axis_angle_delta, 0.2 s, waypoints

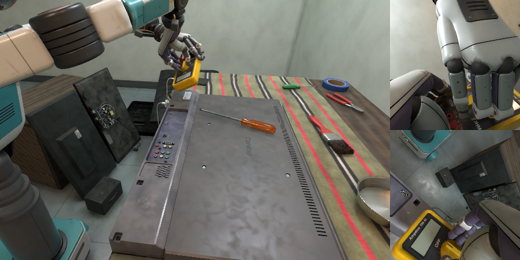R 552 284 935, 55 26 -79, -83 20 -51, 26, tips 15 27 122, 21 68 123, 4 68 123, -12 69 120, -28 71 107. L 566 333 927, 43 -32 -85, -83 23 -51, 80, tips 15 -2 123, 22 -98 121, 4 -96 123, -13 -96 119, -28 -94 102. Camera 647 -491 1193, -5 83 -55, 100 8 3

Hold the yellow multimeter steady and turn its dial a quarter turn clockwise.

right position: 0.0 0.0 0.0; rotation: 0.45 -0.54 -0.71 0.2; gripper: 2.0; thumb: 0.0 0.4 0.0; index: 0.0 -0.8 -0.1; middle: 0.0 -0.4 0.0; ring: 0.0 -0.5 0.0; little: 0.0 -0.5 0.0
left position: 0.0 0.0 0.1; rotation: -0.95 -0.30 -0.11 0.1; gripper: 6.5; thumb: 0.1 -5.1 -1.4; index: 0.0 2.2 0.3; middle: 0.1 1.9 -0.1; ring: 0.0 1.1 0.1; little: 0.0 0.0 0.1
